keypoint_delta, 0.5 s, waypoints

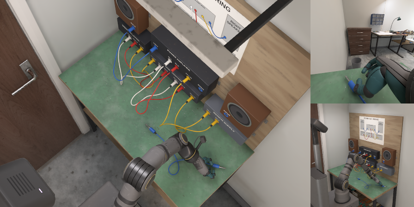R 243 1554 357, 66 73 16, 20 3 -98, 9, tips 14 24 91, 14 55 91, 5 37 62. Base. Camera 1593, 0 92 39, 100 0 0

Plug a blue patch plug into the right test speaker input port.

R506516504500500500502499491t500499500i500500500m500500500
